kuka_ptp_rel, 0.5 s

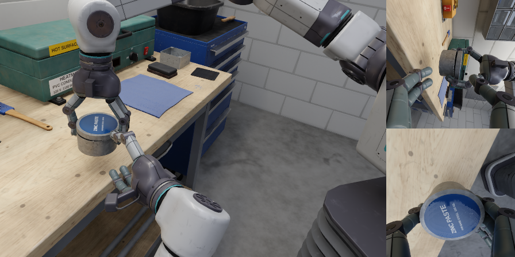R joints -51 135 39 72 -57 71 34, 635 -359 992, 2 6 -100, -93 38 0, 78, tips 0 -50 146, 12 45 147, -12 46 147. L joints 57 7 -65 72 -79 18 -56, 605 -262 999, 34 -93 -15, 6 -14 99, 65, tips 0 42 145, 12 -40 147, -12 -40 147. Torso joints 245. Camera 663 201 1366, -35 -77 -53, -94 33 13

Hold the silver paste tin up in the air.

R: PTP_REL {A1 -3.09, A2 0.29, A3 -0.22, A4 -2.33, A5 0.99, A6 -1.90, A7 -2.16}
R: GRIP(63.2)
L: PTP_REL {A1 0.00, A2 -0.04, A3 0.02, A4 -0.06, A5 0.01, A6 0.02, A7 -0.03}
L: GRIP(65.6)
